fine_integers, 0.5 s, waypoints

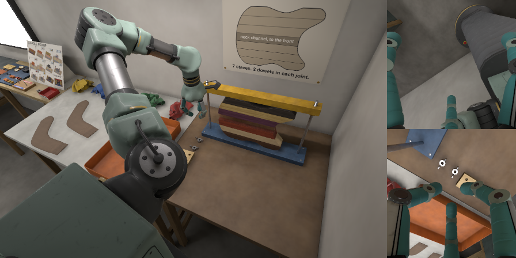R 271 -610 223, 1 -5 -100, -21 98 -5, 31, tips 0 -24 146, 20 12 147, -20 12 146. L 341 177 532, 0 0 -100, 0 -100 0, 142, tips 0 82 147, 71 -41 147, -71 -41 147. Base. Camera -165 -105 787, 49 -52 -70, -80 -59 -11
27123,-61025,22298,-3387,31164,-851,3127,0,-2415,14635,2011,1185,14661,-2036,1157,14632,34084,17728,53214,-31415,-9,33,14210,0,8201,14657,7109,-4105,14653,-7110,-4103,14652,0,0,0

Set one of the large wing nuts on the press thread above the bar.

29452,-58522,5257,-3825,31120,-1369,3196,0,-2442,14618,2047,1217,14676,-2075,1171,14645,33995,17659,53231,-31421,-6,16,14210,0,8202,14656,7110,-4105,14652,-7111,-4103,14652,4,-4,0
